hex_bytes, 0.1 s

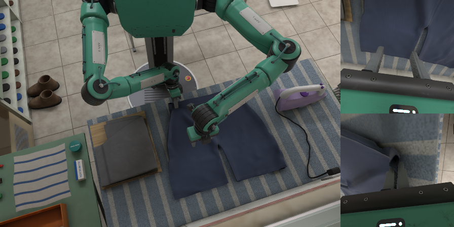R 20 1197 538, 14 88 -45, -25 47 85, 4. L 118 991 284, 4 99 -11, 96 0 29, 55. Base. Camera 2037, -1 93 38, 100 1 0

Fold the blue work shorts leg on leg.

800800800800800800F3279A7628AB7FD7DA801810800800800
